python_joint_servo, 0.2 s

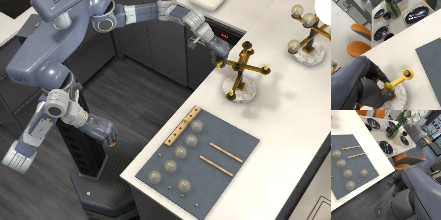R joints 91 90 -36 107 101 -105 12, 343 -372 411, 0 0 -100, 99 15 0, 24, tips 15 20 125, 15 74 126, 6 44 75, -10 40 66, -21 40 59. L joints 34 80 -60 83 53 -87 32, 610 172 281, 0 0 -100, -100 10 0, 3, tips 15 -35 124, 15 -61 125, 7 -45 63, -10 -42 56, -22 -41 51. Torso joints 702. Base. Camera 863 -1020 1614, -24 55 -80, 95 31 -8
right.servo_j([1.580, 1.572, -0.622, 1.874, 1.759, -1.836, 0.215])
right.gripper.move(0.024)
right.move_thumb(0.015, 0.020, 0.125)
right.move_index(0.015, 0.074, 0.126)
right.move_middle(0.006, 0.044, 0.075)
right.move_ring(-0.010, 0.040, 0.066)
right.move_little(-0.021, 0.040, 0.059)
left.servo_j([0.597, 1.395, -1.050, 1.447, 0.933, -1.513, 0.560])
left.gripper.move(0.003)
left.move_thumb(0.015, -0.035, 0.124)
left.move_index(0.015, -0.061, 0.125)
left.move_middle(0.007, -0.045, 0.063)
left.move_ring(-0.010, -0.042, 0.056)
left.move_little(-0.022, -0.041, 0.051)
torso.move(0.702)
base.move(0.000, 0.000, 0.000)

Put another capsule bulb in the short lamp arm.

right.servo_j([1.582, 1.567, -0.623, 1.878, 1.756, -1.834, 0.214])
right.move_thumb(0.016, 0.020, 0.124)
right.move_index(0.014, 0.074, 0.126)
left.servo_j([0.622, 1.459, -1.006, 1.319, 0.976, -1.497, 0.449])
left.gripper.move(0.000)
left.move_thumb(0.016, -0.050, 0.119)
left.move_index(0.017, -0.047, 0.120)
left.move_middle(0.007, -0.045, 0.062)
left.move_little(-0.021, -0.041, 0.051)
torso.move(0.703)
